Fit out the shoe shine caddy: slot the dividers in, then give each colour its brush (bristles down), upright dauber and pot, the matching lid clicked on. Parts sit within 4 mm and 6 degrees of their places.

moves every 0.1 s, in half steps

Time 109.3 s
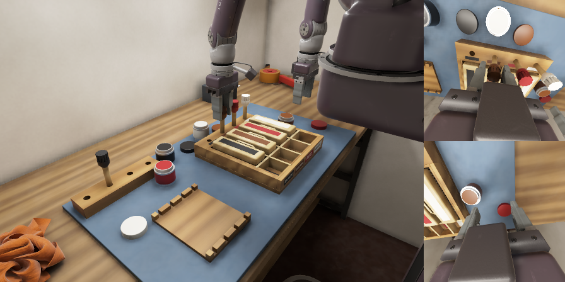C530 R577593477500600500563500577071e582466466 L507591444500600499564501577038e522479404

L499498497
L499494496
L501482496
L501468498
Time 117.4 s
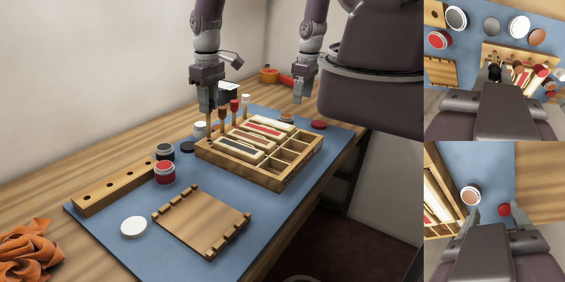C530 R577593477500600500563500577071e582466466 L497580432500600500564500577027e516467396

L499498496
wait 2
L503504499
L505512497
L503516497
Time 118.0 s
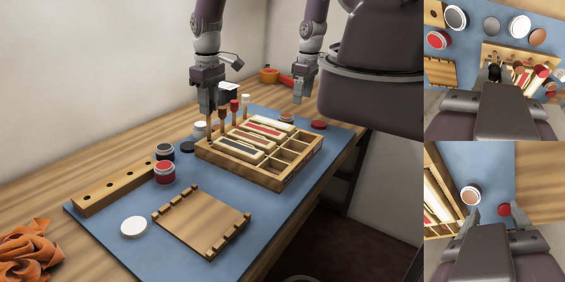C530 R577593477500600500563500577071e582466466 L497582432500600499564500577027e516468396

L501516498
L501510498
hold
hold
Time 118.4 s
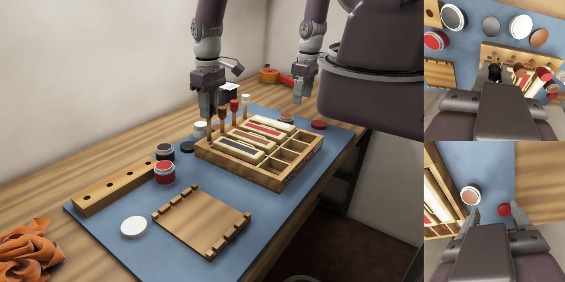C530 R577593477500600500563500577071e582466466 L497584432500600500564500577027e516470397

hold
R496484494 L499506496
R487472489 L499516497
R466476476500506500500 L501520498
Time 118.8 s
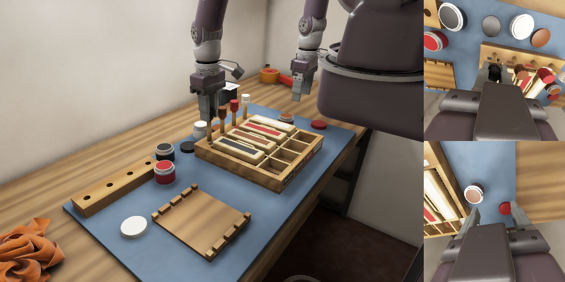C530 R575589476500600500564500577071e582464464 L497587432500600499564500577027e515471397

R447490464500512500500 L501520498
R444522465500504500500 L499520496
R455550471500494500500 L499516497
R475548481499492502500e475548494 L501508498e499508504
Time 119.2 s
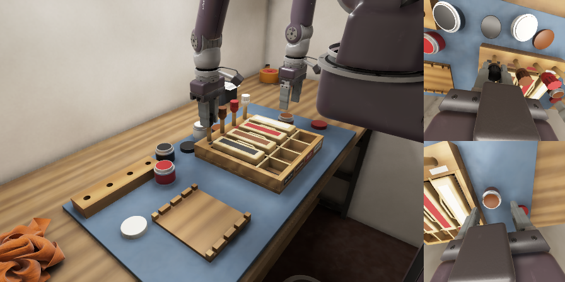C530 R564595469501600500565500576071e572468460 L497591432500600500564500577027e515475398

R489532490e492534493 L503502499500500500511e498498508
R496514492 L503502497e498498506
R499502496500498500500 Le499500502
hold
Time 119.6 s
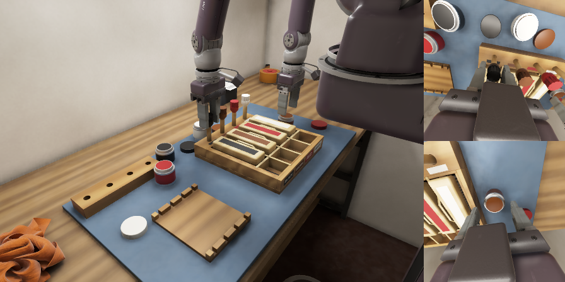C530 R564599469500600499563500577071e571472459 L497591432500600499564500577038e514475399

hold
R501498498
L501494498
L501484498
L501470498
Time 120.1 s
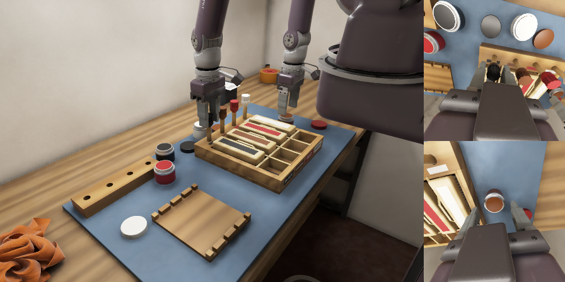C530 R564599469500600499564500577071e571472459 L497590432500600500564500577038e515474399

L501458498
L499448497
L499436491500508500500
L493430481500516500532
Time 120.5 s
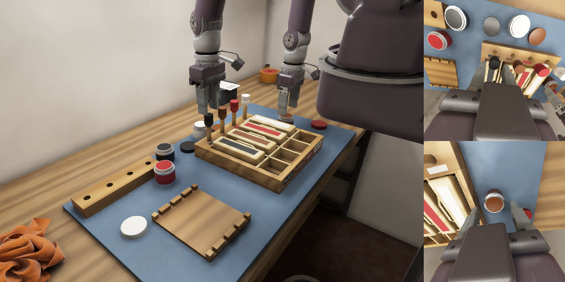C530 R564599469500600499563500577071e571472459 L497579432500600500566500575038e516464396

L477450448500520500500
L461478418498524499500
L449496410498524499500
L439508415500524500500
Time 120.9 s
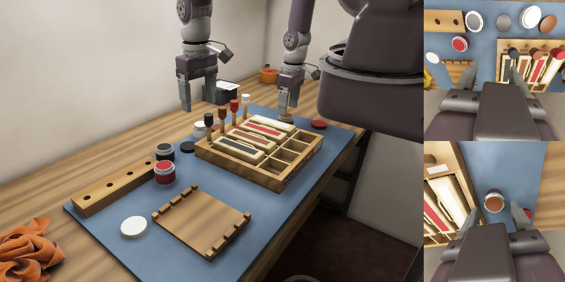C530 R564599469500600499563500577071e571472459 L489572417500600500578500563070e511456386

L427526445500526500500
L422542481497526501500
L422552519497524501500
L431560543499524502500
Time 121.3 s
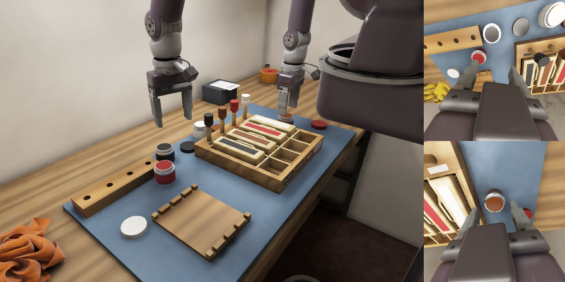C530 R563598469500600500564500577071e571472459 L473580413501600500588499547070e500466384

L450568543499524502500
L466572533501524503500
L484558518501520503500
L497538503501516503500
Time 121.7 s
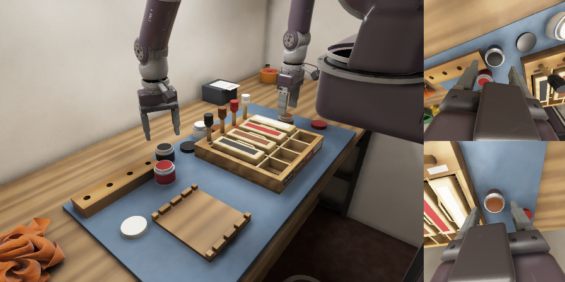C530 R563599469500600500563500577071e571472459 L465594420501600499595499533070e495484389

L500520500501512503500
L500510500501508503500
L501504498
hold
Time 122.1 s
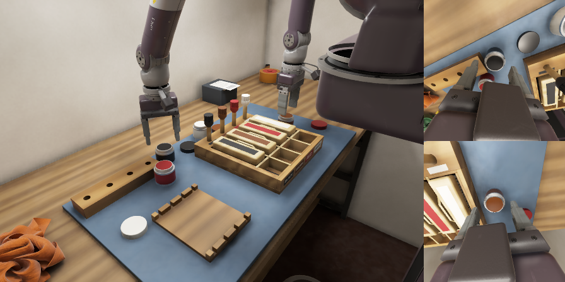C530 R564599469500600500563500577071e571472459 L465598421500600499597500525070e495486389

hold
hold
hold
R501506498
R500516500
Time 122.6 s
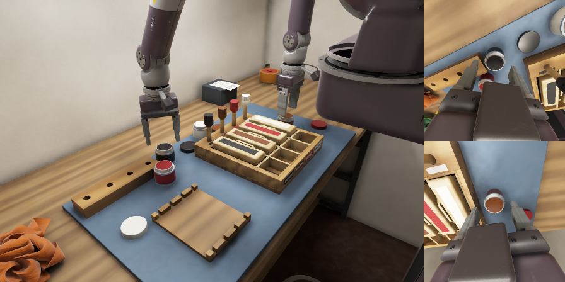C530 R563600469500600499563500577071e571473460 L465598420500600500597500525070e495486389

R500526500
R501534498
R501530498
R501520498
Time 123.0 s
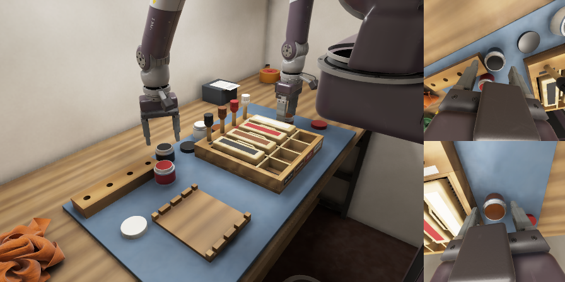C530 R563607469500600499563500577071e569479461 L465598420500600499597500525070e495486389

R501508498
L501498498
hold
hold
R503498499502500501460
